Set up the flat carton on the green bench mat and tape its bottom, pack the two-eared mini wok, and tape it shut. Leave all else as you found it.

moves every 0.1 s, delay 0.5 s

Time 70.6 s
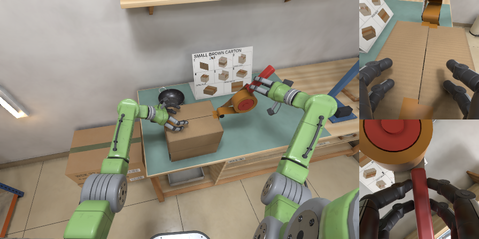C552 R584625397456535583420443481015t518486644i518516647m482518647r482487644e571626284 L502662382577556530536501407080t518548647i518452647m482452647r482548647e451623286 E496552

R485506496504499481500t500532482i500454466m500455467r500544470
R476502494502499487500t499534480i500456468m500460471r500548467
R471500494501500491500i500458471m500463474r500550465
R470501494501500492500
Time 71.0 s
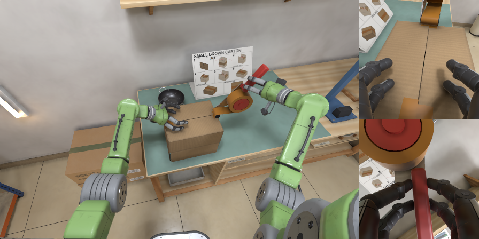C552 R576624396458536584417448481015t518486645i518516647m482517647r482486644e567628281 L502662382577556530536501407080t518548647i518452647m482452647r482548647e451623286 E496552

R469501494501500492500
R468501493501499491500 Lr500501500
R468500493501499491500
R470501494501500491500i500457472m500463475
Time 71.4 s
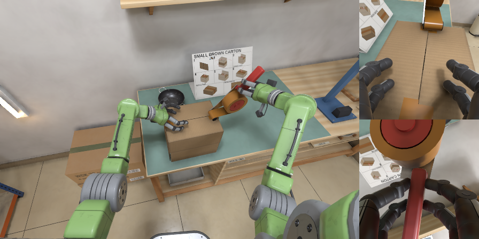C551 R570624394466539586408468478015t519483646i518514644m482510643r482480647e562631277 L502662382577556530535500407080t518548647i518452647m482452646r482548647e451623287 E496552

R480503497
hold
hold
R500507501500499497500t500535479i500458473m500463476r500550464 Lm500498501
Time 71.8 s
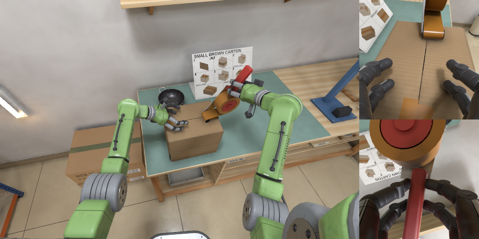C551 R558622392469540586406475478015t519483646i518514644m482511644r482480647e556632273 L502662382577556530535500407080t518548647i518452647m482452646r482548647e451623287 E496552

hold
hold
R487504499501500494500 L499506498
R474501497501500492500 L498498496m500498500
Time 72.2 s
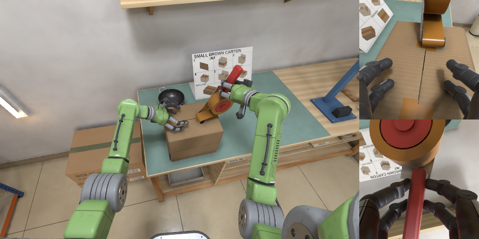C551 R550620390472541587404480478015t519483646i518514644m482511644r482480647e554633270 L502662382577556530536501407080t518548647i518452647m482452646r482548646e451623287 E496552

R469501495501500491500 L495493487501501500500r500502501
R471501494501500491500 L492489476505502498500r500501500
R473501492501500492500m500464477r500551463 L492491466510505497500m500501500
R474502491501500492500 L494495462514507496500r500499500
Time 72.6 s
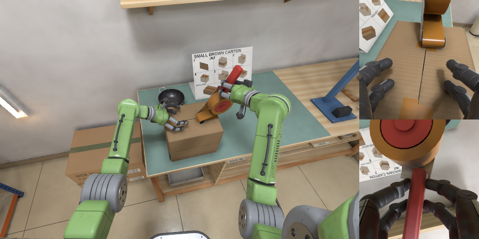C551 R550620390471540587405480477015t519484646i518514644m482511644r482480647e553633270 L502662382577556530536501407080t518548647i518452647m482452647r482548646e451623287 E496552

R475502493501500492500 L498503461518508494500m500502500r500499500
R474502494501500491500 L500508463522509493500
R473502495501500491500t499535478i500458474r500550462 L501512464524509493500
R472502494501500491500 L501511466524509494500
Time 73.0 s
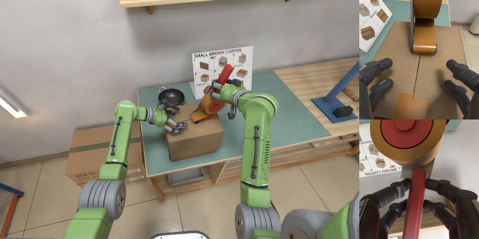C552 R540619387474541587403487477015t519484646i518514644m482511644r482480647e550633266 L500660376578555530535503406080t518548647i518452647m482450647r482549647e451625279 E496552

R471503493501500491500 L501512475523509495500
R470505492501500490500 L501511487521508496500
R468507493501499490500 L501512496519506497500
R467508493500499489500 L501512500518506497500
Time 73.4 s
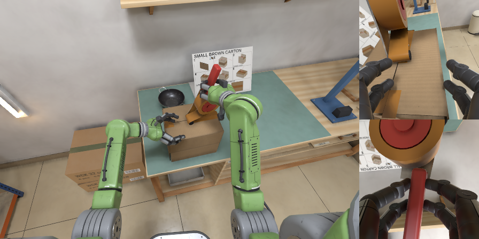C552 R529617385477541588403495478015t519483646i518514644m482511644r482480647e548634266 L499659361584542534526524406080t518548647i518452647m482452647r482548647e449632263 E496552

R467509493500500489500 L502513501517506498500
R467511493500500489500t500536478i500459475 L501513502517505498500
R467512494500500489500t500535478r500549462 L501513502517505498500
R467513494500500490500t501535479i500456470m500458470r500547468 L501512501516505499500
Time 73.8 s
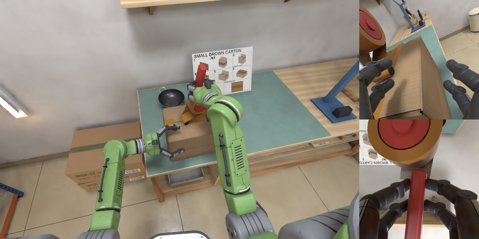C552 R518615383482540590403505478015t518483646i518514644m482512644r482481646e545633265 L500664351591525535518552416080t518548647i518452647m482452647r482548647e449637254 E496552

R470515495500500491500 L501511501510503500500
R473516496500500492500t501533480i500455468m500455468r500544470 L500510501504501500500
R474516496500500492500 L501509501
R475516495499500493500 L501509500500500500500
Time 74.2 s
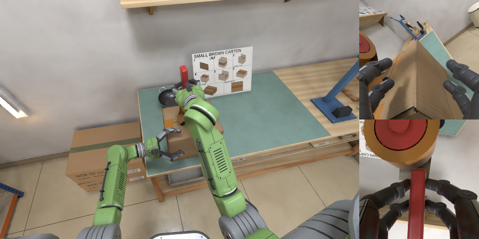C551 R505614380487539591404518478015t518484646i518514645m482514644r482483645e541633266 L500668352594513532514571430080t518548647i518452647m482452647r482548647e449640258 E496552

R475516495499499494500 L501509501
R475515496500499495500 L500509501
R472515495500500495500 L500508500
R469514494500500495500t501534480r500541472 L500507500m500507500
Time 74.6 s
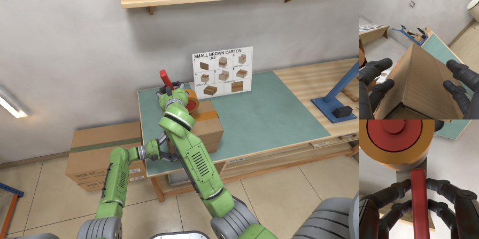C552 R493615377492538592407530479015t518484645i518515645m482516645r482486644e536633267 L501673352595507529512580442080t518548647i518452647m482452647r482548647e449641262 E496552

R466514493500500495500 Lm500511501
R464514492501500495500m500451465r500539473 Lm500513501
R463514491501499495500 L500504499m500515501
R464513492501499494500 L500504499498500500500m500517501
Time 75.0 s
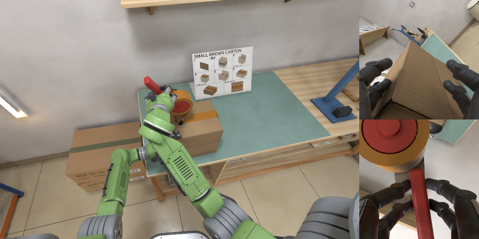C551 R482618375496537593411542480015t517484645i518515646m482518646r482487644e531632268 L501675352595506529512581443080t518548647i518452647m482446646r482548647e448641264 E496552

R465511492501500492500 Lm500519500
R466508492502500489500 Lm500520500
R467505492503500487500i500454466r500539474 Lm500521500
R469507493503500486500 Lm500522500
